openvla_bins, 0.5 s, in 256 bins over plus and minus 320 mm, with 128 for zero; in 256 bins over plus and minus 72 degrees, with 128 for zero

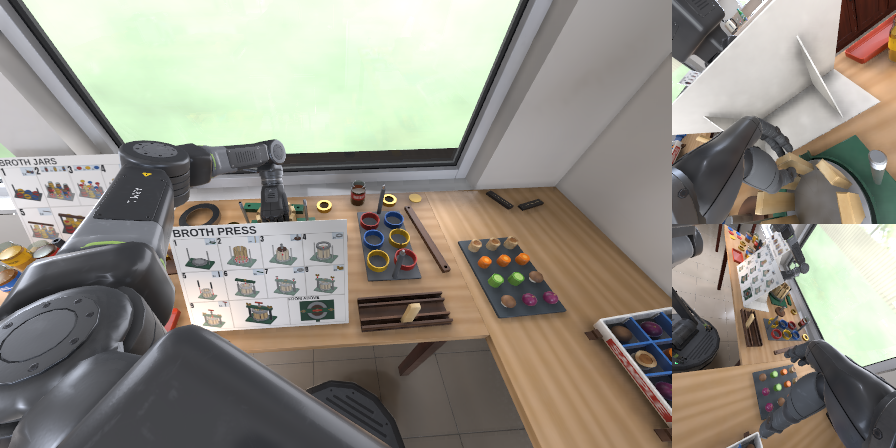R 563 91 318, 0 67 75, -80 -45 40, 96, tips 15 -12 123, 21 106 124, 4 106 125, -13 107 122, -28 104 102. L -192 12 743, -1 68 73, -12 -73 67, 20, tips 14 -28 125, 24 -64 126, 7 -63 125, -10 -42 58, -22 -41 53. Base. Head 27 48. Camera 684, 0 -67 -75

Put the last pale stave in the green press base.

128 128 128 128 128 128 255 128 128 128 128 128 128 128 128 128 128 128 128 128 128 128 129 121 120 128 128 128 63 128 128 128 128 128 128 128 128 128 128 129 130 129 129 130 128 128 128 128 128
